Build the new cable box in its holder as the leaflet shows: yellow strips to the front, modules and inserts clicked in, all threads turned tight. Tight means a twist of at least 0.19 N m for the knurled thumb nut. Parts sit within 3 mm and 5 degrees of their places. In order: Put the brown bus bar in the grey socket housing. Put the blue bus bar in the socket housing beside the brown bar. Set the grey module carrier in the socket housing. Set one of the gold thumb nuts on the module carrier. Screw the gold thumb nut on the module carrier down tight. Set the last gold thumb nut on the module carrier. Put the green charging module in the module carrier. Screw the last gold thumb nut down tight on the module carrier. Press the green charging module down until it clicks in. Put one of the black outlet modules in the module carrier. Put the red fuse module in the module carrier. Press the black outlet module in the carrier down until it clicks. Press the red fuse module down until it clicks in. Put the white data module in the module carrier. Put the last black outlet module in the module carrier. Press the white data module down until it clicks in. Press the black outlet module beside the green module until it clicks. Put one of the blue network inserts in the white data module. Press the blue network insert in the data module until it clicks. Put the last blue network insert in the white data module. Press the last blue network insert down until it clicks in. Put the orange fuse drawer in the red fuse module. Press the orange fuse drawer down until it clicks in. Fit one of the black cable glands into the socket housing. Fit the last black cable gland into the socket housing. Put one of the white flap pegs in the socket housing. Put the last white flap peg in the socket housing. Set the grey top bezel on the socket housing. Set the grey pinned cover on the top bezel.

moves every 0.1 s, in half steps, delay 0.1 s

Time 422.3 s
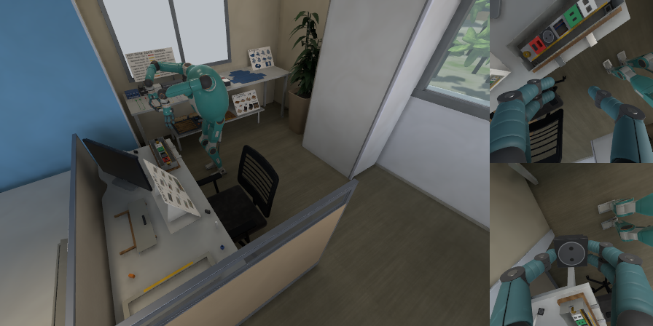C541 R283718713502600501598498521042t500471645i512529646m488530646e278644785 L359694591500600500504500600051t500535646i512467647m488466646e432623607

L563442484500464500500
L562442481500464500500
L560444482501464498500
L548454486501472498500
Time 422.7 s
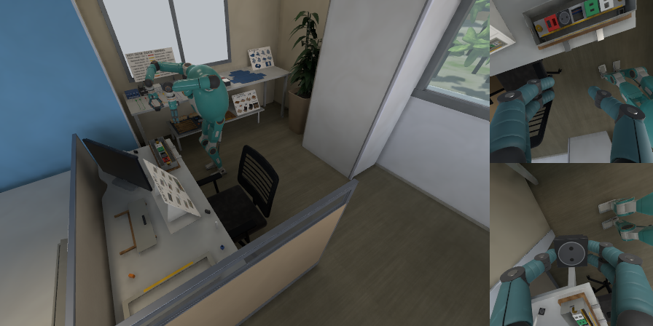C541 R283718713502600500598498521042t500471645i512529646m488530646e278644786 L373680587499600500476500597051t500535646i512467647m488466646e445625610

R500500500 L536468491500480500500
L516484496500490500500
L505496499
L500500500
